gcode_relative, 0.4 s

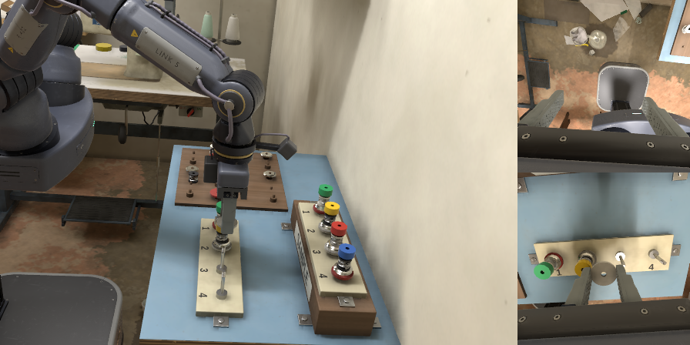R 497 -481 948, 0 0 -100, 0 -100 0, 34. L 356 206 1124, 0 0 -100, 0 -100 0, 110. Base. Camera 430 -1270 1451, 13 88 -46, 99 -9 11

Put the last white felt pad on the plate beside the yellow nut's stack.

T1 G91 G1 X-3.8 Y-27.2 Z-18.3 A0.2 B0.0 C-0.9 S27.8
